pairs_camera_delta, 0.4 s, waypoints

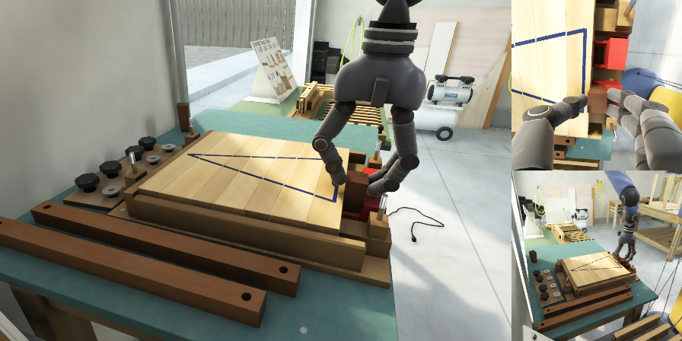R 155 9 452, -4 88 48, 95 18 -26, 30, tips 0 -27 176, 15 26 178, -15 26 178. Base. Camera 310, 1 -89 -46

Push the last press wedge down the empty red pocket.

position x=-7 y=-28 z=-3 grip=+13 thumb thumb_x=+0 thumb_y=-7 thumb_z=+0 index index_x=+0 index_y=+6 index_z=+0 middle middle_x=+0 middle_y=+6 middle_z=+0 | base forward=+0 left=+0 turn_left=+0.0
